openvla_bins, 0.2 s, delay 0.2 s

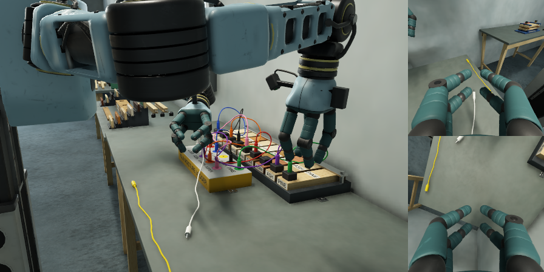R 172 31 588, -5 94 33, 71 -20 68, 14, tips 19 -15 131, 19 15 131, -19 15 131, -19 -15 131. L -35 13 790, -13 61 -78, -99 -3 14, 14, tips 19 15 131, 19 -15 131, -19 -15 131, -19 15 131. Base. Camera 419, -2 -96 -27

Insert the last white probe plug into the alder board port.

128 128 128 128 128 128 32 128 128 128 128 128 128 128 128 128 128 128 128 128 161 134 125 129 127 31 128 128 128 128 128 128 128 128 128 128 128 128 128 128 128
